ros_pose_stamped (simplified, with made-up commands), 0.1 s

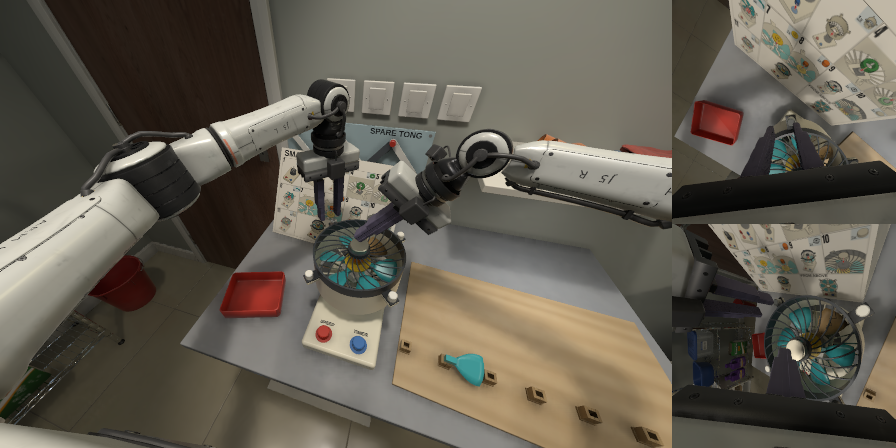R 498 22 242, 7 61 -79, -9 -79 -61, 0. L 588 113 216, -1 1 -100, 61 -79 -1, 34. Base. Head 10 42. Camera 152 15 584, 73 13 -67, 18 -98 0
right_pose: {position: {x: 0.4982, y: 0.0221, z: 0.2419}, orientation: {x: -0.945, y: 0.054, z: -0.018, w: 0.323}}
right_gripper: {position: 0.0000}
left_pose: {position: {x: 0.5885, y: 0.1125, z: 0.2160}, orientation: {x: -0.946, y: -0.324, z: 0.001, w: 0.007}}
left_gripper: {position: 0.0337}
base: {forward: 0.0000, left: 0.0000, turn_left: 0.000}
head: {pan: 0.181, tilt: 0.741}

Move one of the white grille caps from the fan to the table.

right_pose: {position: {x: 0.4979, y: 0.0223, z: 0.2420}, orientation: {x: -0.945, y: 0.054, z: -0.018, w: 0.323}}
right_gripper: {position: 0.0001}
left_pose: {position: {x: 0.5972, y: 0.1031, z: 0.2130}, orientation: {x: -0.944, y: -0.329, z: -0.001, w: 0.000}}
head: {pan: 0.183, tilt: 0.739}
